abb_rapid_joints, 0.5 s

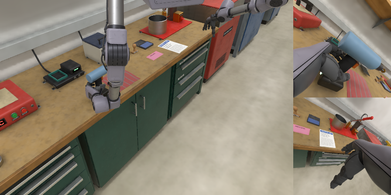R joints -47 58 117 10 -31 49, 310 -444 227, 0 0 -100, 100 0 0, 96, tips 15 -12 123, 26 105 124, 5 106 125, -16 106 122, -40 102 103. L joints -42 11 59 11 60 85, 114 365 106, 81 -53 -26, -55 -84 0, 52, tips 15 -14 125, 24 -81 125, 5 -81 125, -14 -82 122, -36 -83 110. Torso joints 738. Base. Camera -918 406 864, 72 -23 -65, -31 -95 0
T_ROB_R: MoveAbsJ [-47.1,58.0,117.0,9.9,-30.5,49.4], vmax, fine, tool0;
T_ROB_R: g_MoveTo 96.0;
T_ROB_R: Set_thumb [15.0,-12.0,123.1];
T_ROB_R: Set_index [25.9,105.4,124.4];
T_ROB_R: Set_middle [5.0,106.3,125.3];
T_ROB_R: Set_ring [-16.1,106.2,121.7];
T_ROB_R: Set_little [-39.7,102.0,103.2];
T_ROB_L: MoveAbsJ [-41.9,10.6,59.0,11.5,60.4,85.5], vmax, fine, tool0;
T_ROB_L: g_MoveTo 52.1;
T_ROB_L: Set_thumb [15.2,-13.6,124.6];
T_ROB_L: Set_index [23.5,-80.5,125.1];
T_ROB_L: Set_middle [5.0,-80.8,125.1];
T_ROB_L: Set_ring [-13.9,-82.1,121.7];
T_ROB_L: Set_little [-35.5,-82.6,109.5];
Set_torso [738.0];
Set_base [0.0,0.0,0.0];

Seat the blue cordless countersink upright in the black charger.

T_ROB_L: MoveAbsJ [-41.6,10.3,59.5,11.4,59.5,85.1], vmax, fine, tool0;
T_ROB_L: g_MoveTo 47.8;
T_ROB_L: Set_thumb [15.1,-16.5,124.6];
T_ROB_L: Set_index [23.6,-77.5,125.6];
T_ROB_L: Set_middle [5.0,-78.0,125.1];
T_ROB_L: Set_ring [-13.9,-78.1,121.7];
T_ROB_L: Set_little [-34.5,-79.1,109.5];
Set_base [-0.1,-0.1,0.0];
